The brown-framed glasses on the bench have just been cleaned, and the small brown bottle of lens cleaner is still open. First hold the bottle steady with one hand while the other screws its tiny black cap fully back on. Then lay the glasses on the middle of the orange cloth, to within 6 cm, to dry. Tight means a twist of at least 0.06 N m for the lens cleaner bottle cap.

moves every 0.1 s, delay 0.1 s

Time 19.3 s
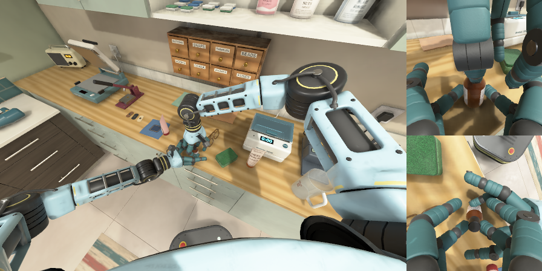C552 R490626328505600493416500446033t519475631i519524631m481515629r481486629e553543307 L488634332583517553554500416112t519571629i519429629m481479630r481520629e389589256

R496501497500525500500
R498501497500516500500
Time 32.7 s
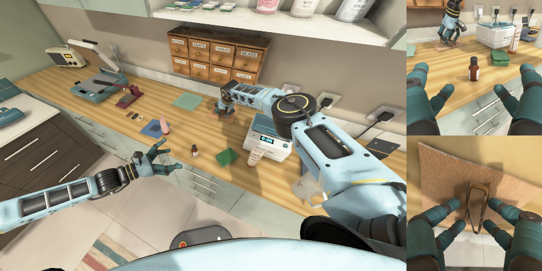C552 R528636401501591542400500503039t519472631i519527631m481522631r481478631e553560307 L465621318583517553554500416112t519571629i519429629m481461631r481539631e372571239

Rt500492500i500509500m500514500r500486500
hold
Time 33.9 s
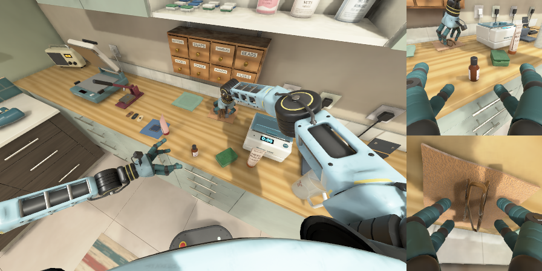C552 R528634400501591542400500503063t519460631i519539631m481539631r481461631e556558307 L465621317583517553554500416112t519571629i519429629m481461631r481539631e372571239

R500456465
R499457461
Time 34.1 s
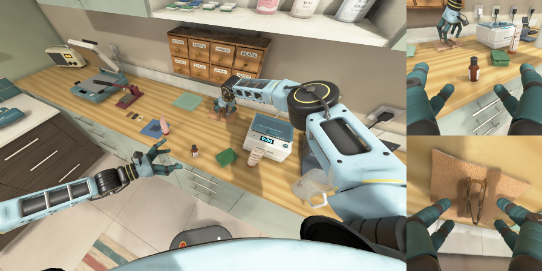C552 R528628396501590543400500503063t519460631i519539631m481539631r481461631e561551307 L465621317583517553554500416112t519571629i519429629m481461631r481539631e372571239

R499463463
R499472469
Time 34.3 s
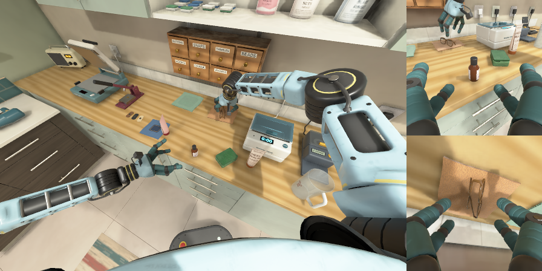C552 R528621391501590543400500503063t519460631i519539631m481539631r481461631e567544306 L465621318583517553554500416112t519571629i519429629m481461631r481539631e372571239

R499483479
hold
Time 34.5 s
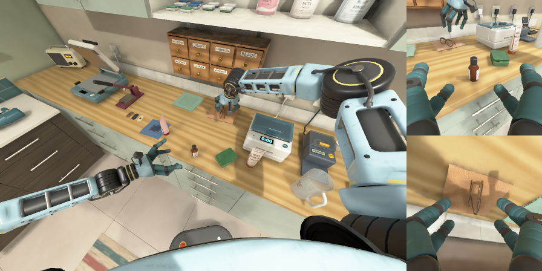C552 R527616386501590543400500503063t519460631i519539631m481539631r481461631e571539304 L464621318583517553554500416112t519571629i519429629m481461631r481539631e372572239

hold
hold
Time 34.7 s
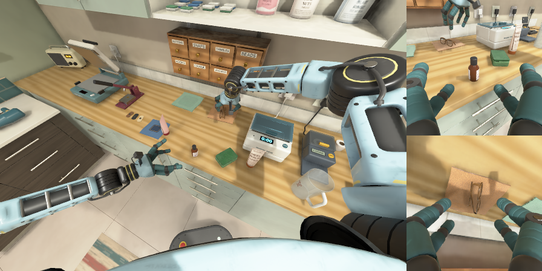C552 R527614384501590543400500503063t519460631i519539631m481539631r481461631e573538303 L464621318583517553554500416112t519571629i519429629m481461631r481539631e372572239

hold
hold
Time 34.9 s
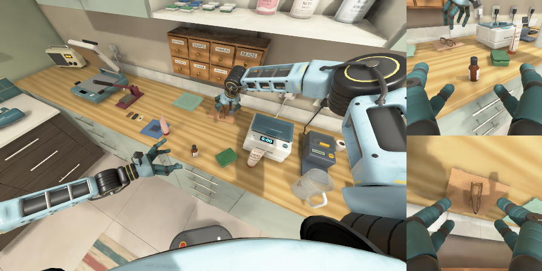C552 R527614384501590543400500503063t519460631i519539631m481539631r481461631e573538303 L465621318583517553554500416112t519571629i519429629m481461631r481539631e372571239

hold
hold
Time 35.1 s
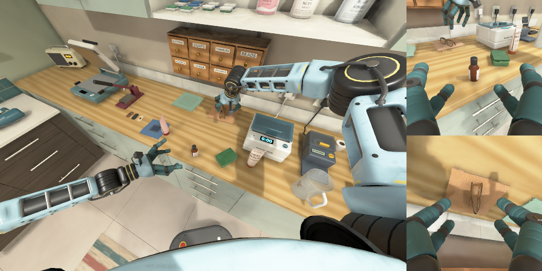C552 R527614384501591542400500503063t519460631i519539631m481539631r481461631e573537303 L465621318583517553554500416112t519571629i519429629m481461631r481539631e372571239

R499499497
hold
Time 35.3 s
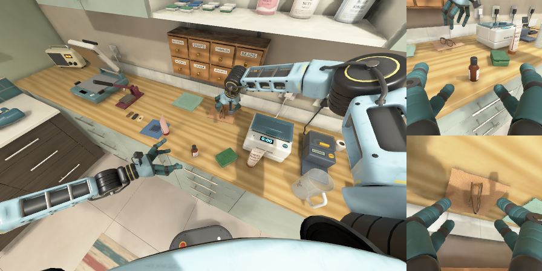C552 R527614384501591542400500503063t519460631i519539631m481539631r481461631e573537303 L465621318583517553554500416112t519571629i519429629m481461631r481539631e372571239

hold
hold
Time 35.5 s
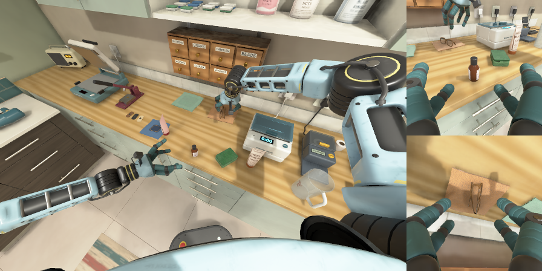C552 R527614384501591542400500503063t519460631i519539631m481539631r481461631e573537303 L465621318583517553554500416112t519571629i519429629m481461631r481539631e372571239

hold
hold
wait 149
done
